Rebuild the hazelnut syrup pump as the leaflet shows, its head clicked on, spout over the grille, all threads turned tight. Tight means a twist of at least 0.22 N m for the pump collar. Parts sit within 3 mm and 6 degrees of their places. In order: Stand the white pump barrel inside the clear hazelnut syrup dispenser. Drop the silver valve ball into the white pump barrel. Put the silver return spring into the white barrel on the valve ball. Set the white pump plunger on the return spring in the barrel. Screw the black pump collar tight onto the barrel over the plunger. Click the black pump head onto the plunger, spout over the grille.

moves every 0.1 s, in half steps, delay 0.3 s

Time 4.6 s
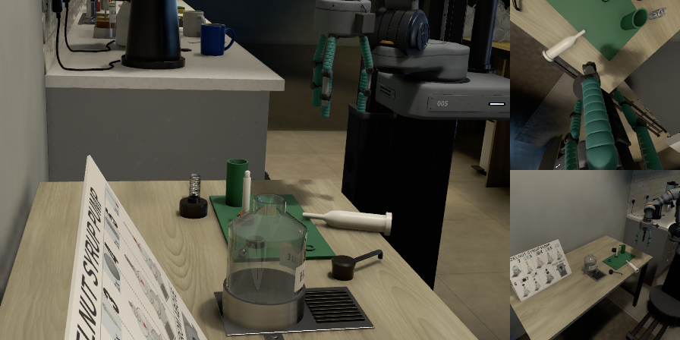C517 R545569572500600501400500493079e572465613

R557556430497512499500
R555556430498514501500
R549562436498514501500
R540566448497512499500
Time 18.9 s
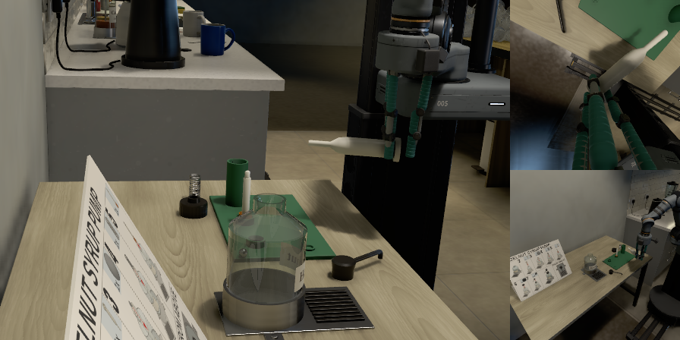C517 R567576544500600500401500513035e581469590

B507500492
B508500490
B509500489
B510500489
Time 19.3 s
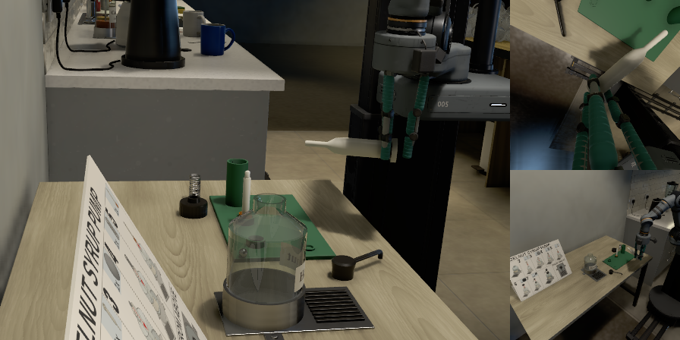C517 R565576543500600500401500515035e580469589

B510501489
B509501489
B509500489
B509500490
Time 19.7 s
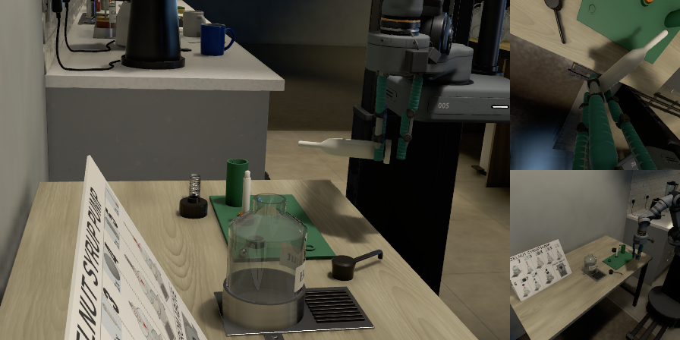C517 R562576540500600500402500519035e578469585

B508501491
B507501492
B506500493
B505500494
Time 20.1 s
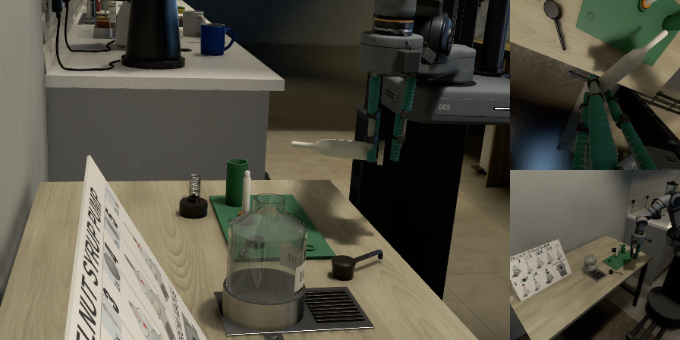C517 R559576538500600500402500522035e577469583

B504501496
hold
B501500499
B501500498
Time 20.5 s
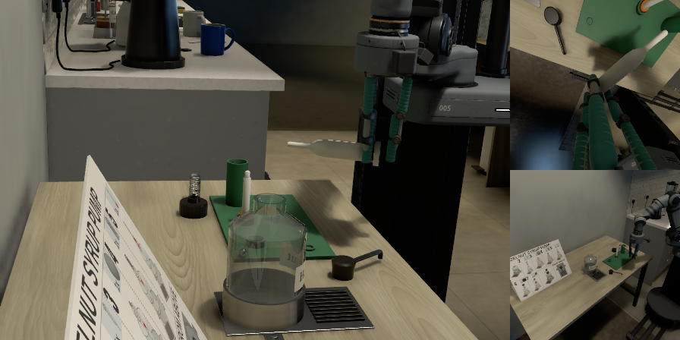C517 R557576536500600500403500523035e576469581

B502500497
B504500495
B506501494
B507501492
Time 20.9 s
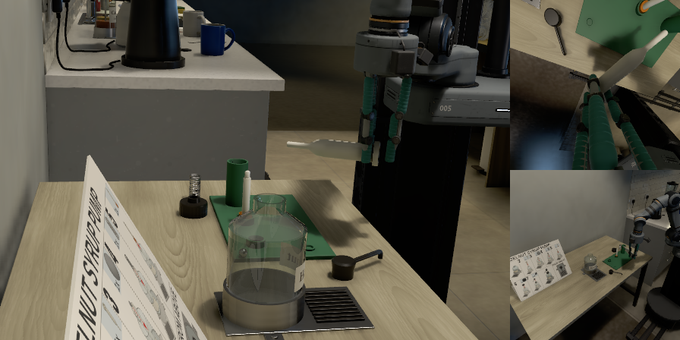C517 R556576536500600500403500524035e576469580

B508501491
B509501490
B510501489
B510501489
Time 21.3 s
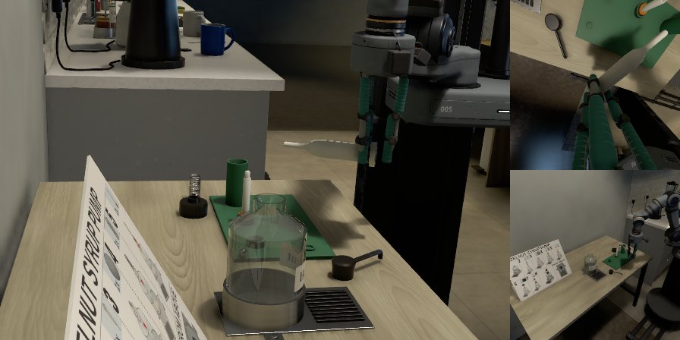C517 R554576535500600500403500526035e575469578

B510501489
B509502489
B509502489
B509501490
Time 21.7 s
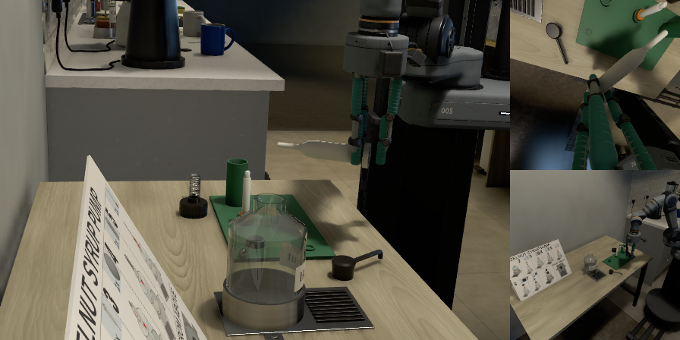C517 R551576532500600500404500529035e573469575

B508501491
B506502493
B505501494
B504500495
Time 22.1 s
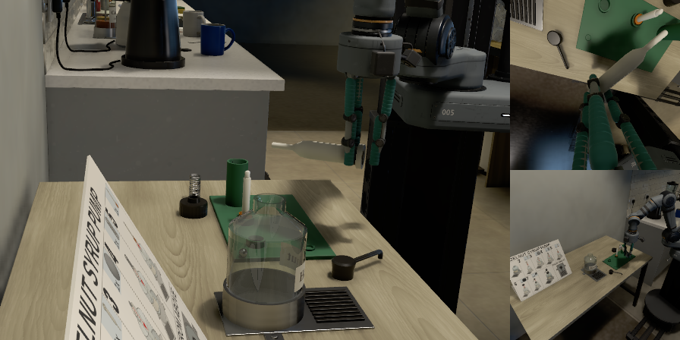C517 R548576530500600500405500532035e571469573

B503501497
hold
B501500499
B502500498
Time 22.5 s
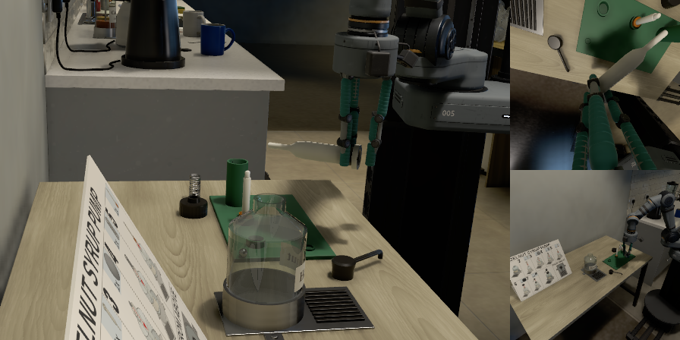C517 R547576529500600500406500534035e571469571

B503501496
B505501494
B507501493
B508502492
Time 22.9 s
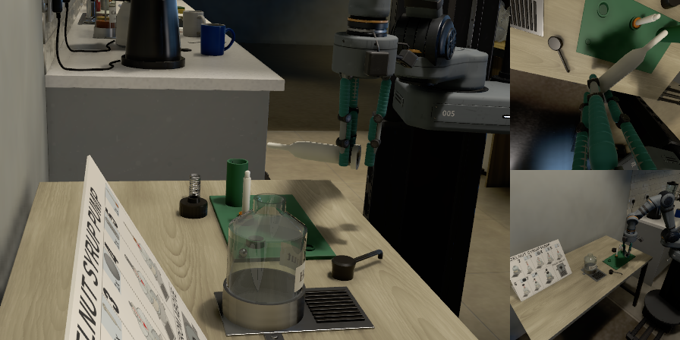C517 R547576529500600500406500534035e571469571

B508502490
B509502489
B510503489
B510503489
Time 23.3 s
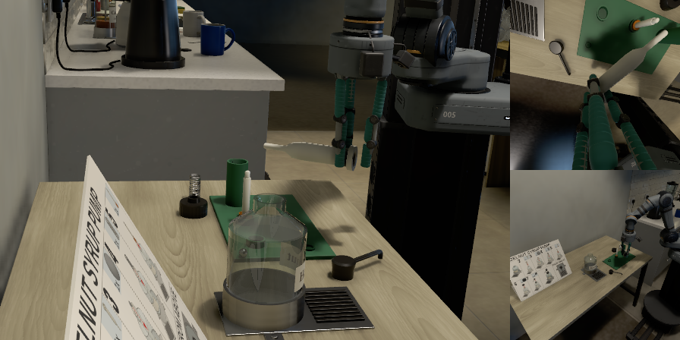C517 R545576527500600500407500537035e569469568

B510502489
B509502489
B508503490
B508503491
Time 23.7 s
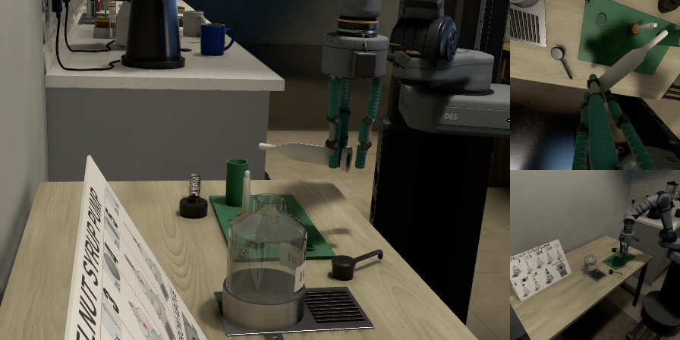C517 R542576525500600500408500540035e568469566

B507502492
B506501493
B505501494
B503502496
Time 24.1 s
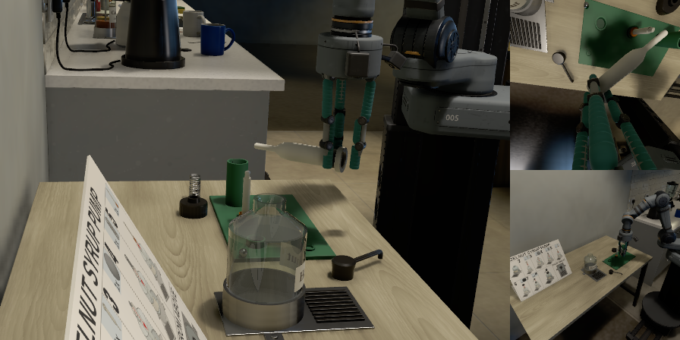C517 R540576524500600500409500542035e567469563

hold
B501500499
B502500498
B503501497
